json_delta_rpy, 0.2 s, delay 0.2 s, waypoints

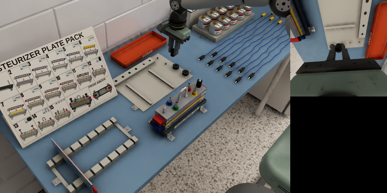R 661 65 1005, -1 0 -100, 100 0 -1, 19. Base. Camera 95 825 1724, 47 -50 -73, -70 -71 4

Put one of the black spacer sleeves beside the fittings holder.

{"arm": {"position": {"x": 14.2, "y": -17.9, "z": -90.2}, "rotation": {"roll": 0.2, "pitch": -0.3, "yaw": 0.4}, "grip": 0.00}, "base": {"forward": 0.0, "left": -0.5, "turn_left": 0.0}}
